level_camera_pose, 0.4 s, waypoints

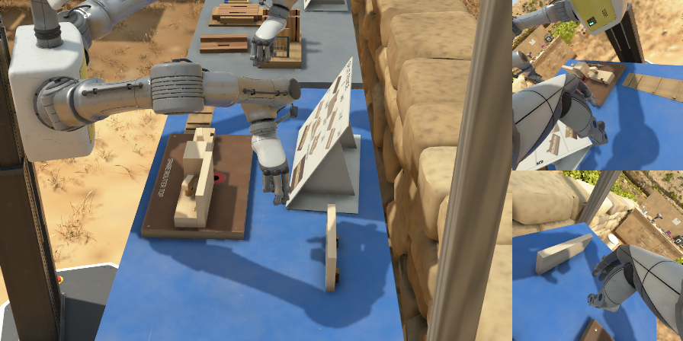R 40 997 1446, 0 100 -1, 23 -1 -97, 36, tips 14 24 134, 26 77 136, 7 77 135, -11 43 71. L 12 950 2092, 0 100 0, 55 0 84, 19, tips 16 -25 122, 17 -76 124, 7 -47 80, -11 -44 71. Camera 1923, -1 54 84, 100 1 0
R510749612500600499523499403036t500500500i500500500m500500500r500500500 L503737773500600500555500584019t500500500i500500500m500500500r500500500

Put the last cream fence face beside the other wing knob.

R521750604501600500563499423036 L503737773500600500555500584020
